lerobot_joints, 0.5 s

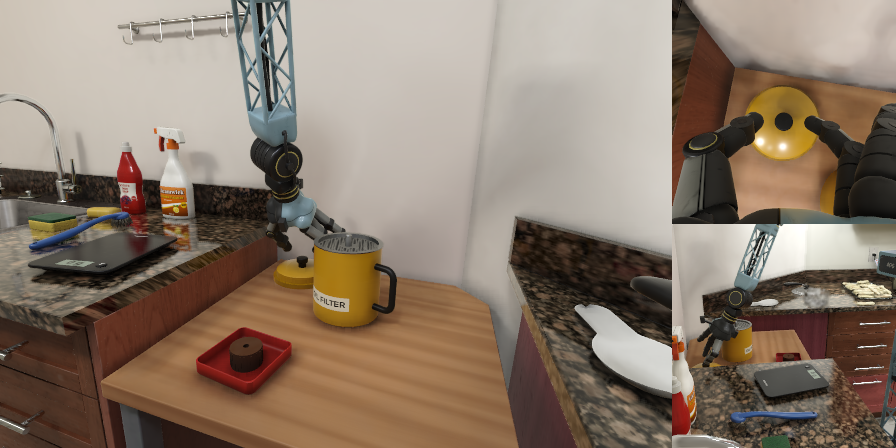R joints 52 73 18 90 2 -10 52, 730 -453 91, 50 -14 -85, -24 -97 2, 56, tips 0 -40 176, 30 122 159, 0 39 178, -30 124 157. Torso joints 789. Camera -112 -523 368, 97 -2 -25, -2 -100 3
{"j1.pos": 51.7, "j2.pos": 73.2, "j3.pos": 18.4, "j4.pos": 90.5, "j5.pos": 1.5, "j6.pos": -9.6, "j7.pos": 51.7, "grip.pos": 37, "thumb_x.pos": 0.0, "thumb_y.pos": -40.4, "thumb_z.pos": 175.7, "index_x.pos": 30.3, "index_y.pos": 122.5, "index_z.pos": 159.1, "middle_x.pos": 0.0, "middle_y.pos": 38.8, "middle_z.pos": 177.7, "ring_x.pos": -30.3, "ring_y.pos": 124.4, "ring_z.pos": 157.2, "t1.pos": 789.0}

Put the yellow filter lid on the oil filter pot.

{"j1.pos": 51.7, "j2.pos": 76.5, "j3.pos": 18.6, "j4.pos": 87.9, "j5.pos": 1.0, "j6.pos": -10.2, "j7.pos": 51.2, "grip.pos": 26, "thumb_x.pos": 0.0, "thumb_y.pos": -31.2, "thumb_z.pos": 175.8, "index_x.pos": 30.3, "index_y.pos": 125.3, "index_z.pos": 156.4, "middle_x.pos": 0.0, "middle_y.pos": 30.8, "middle_z.pos": 177.8, "ring_x.pos": -30.3, "ring_y.pos": 124.0, "ring_z.pos": 157.6, "t1.pos": 789.1}
